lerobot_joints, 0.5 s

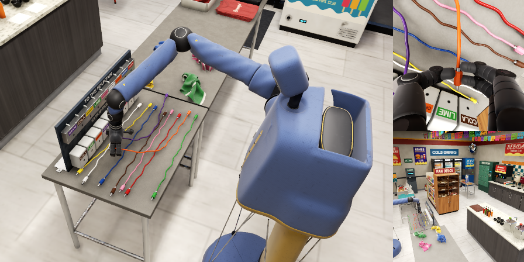R joints 98 19 -118 89 -63 6 49, 832 -44 89, 4 1 -100, -36 93 0, 8, tips 0 -17 157, 15 12 159, -15 16 160. Torso joints 760. Base. Camera 150 1082 1547, 16 -69 -71, -95 -30 8
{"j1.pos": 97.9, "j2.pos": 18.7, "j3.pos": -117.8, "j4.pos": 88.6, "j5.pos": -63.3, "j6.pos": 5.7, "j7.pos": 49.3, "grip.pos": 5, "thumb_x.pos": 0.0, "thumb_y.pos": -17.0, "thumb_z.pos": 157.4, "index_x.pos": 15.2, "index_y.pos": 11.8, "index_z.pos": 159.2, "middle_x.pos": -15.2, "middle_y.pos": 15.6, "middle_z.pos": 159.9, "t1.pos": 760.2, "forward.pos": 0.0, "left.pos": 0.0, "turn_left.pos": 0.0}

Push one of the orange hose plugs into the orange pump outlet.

{"j1.pos": 94.3, "j2.pos": 20.0, "j3.pos": -116.3, "j4.pos": 81.1, "j5.pos": -64.0, "j6.pos": 3.0, "j7.pos": 62.9, "grip.pos": 0, "thumb_x.pos": 0.0, "thumb_y.pos": 6.0, "thumb_z.pos": 142.3, "index_x.pos": 15.2, "index_y.pos": -8.0, "index_z.pos": 147.7, "middle_x.pos": -15.2, "middle_y.pos": -4.6, "middle_z.pos": 148.3, "t1.pos": 759.5, "forward.pos": 0.0, "left.pos": 0.0, "turn_left.pos": 0.0}
